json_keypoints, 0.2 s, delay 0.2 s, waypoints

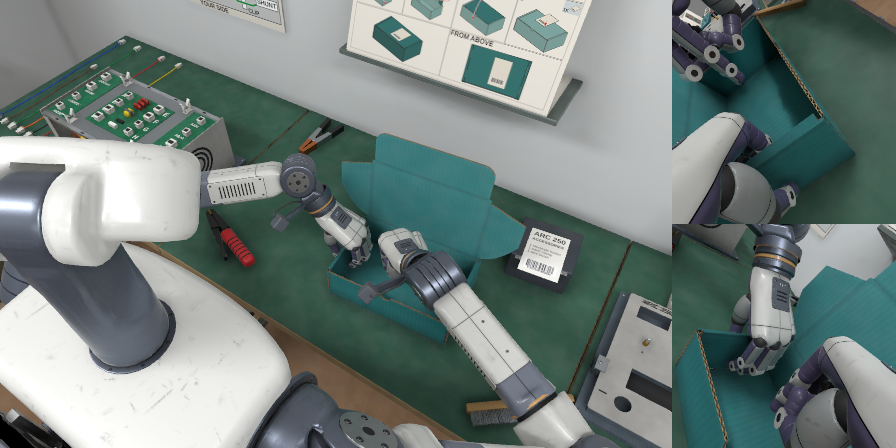R 484 -40 98, 17 20 -97, 61 75 26, 0, tips 21 44 80, 17 47 124, 6 44 75, -10 40 66, -22 38 59. L 493 67 28, 0 0 -100, -7 100 0, 3, tips 15 -39 121, 17 -57 124, 4 -58 124, -12 -58 120, -27 -59 109. Base. Camera -25 -306 913, 51 39 -77, 55 -83 -5
{"right": {"points": [463.3, -63.4, 213.5, 477.8, -47.3, 95.0, 490.0, -32.4, 100.3], "thumb": [21.4, 43.9, 80.3], "index": [17.3, 47.3, 124.4], "middle": [6.2, 43.7, 74.6], "ring": [-10.2, 39.9, 65.9], "little": [-22.3, 38.5, 59.4]}, "left": {"points": [492.5, 67.3, 147.6, 492.2, 78.5, 27.5, 493.7, 55.4, 27.6], "thumb": [14.6, -39.2, 121.5], "index": [17.1, -57.1, 123.7], "middle": [3.6, -57.7, 124.1], "ring": [-12.4, -58.3, 120.2], "little": [-27.3, -58.8, 108.6]}, "base": [0.0, 0.0, 0.000]}

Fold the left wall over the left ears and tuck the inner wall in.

{"right": {"points": [420.8, 6.7, 236.4, 442.5, 26.1, 119.6, 456.2, 39.2, 126.0], "thumb": [21.4, 44.0, 79.9], "index": [16.7, 48.8, 125.1], "middle": [6.2, 43.4, 74.6], "ring": [-10.2, 39.9, 65.8], "little": [-21.8, 38.4, 59.8]}, "left": {"points": [494.8, 69.5, 142.7, 494.0, 77.6, 22.6, 495.4, 57.6, 22.9], "thumb": [18.3, -62.7, 110.4], "index": [19.5, -39.4, 116.0], "middle": [4.4, -47.9, 119.3], "ring": [-12.1, -55.6, 119.3], "little": [-27.2, -58.9, 108.5]}, "base": [-0.1, -0.7, 0.000]}
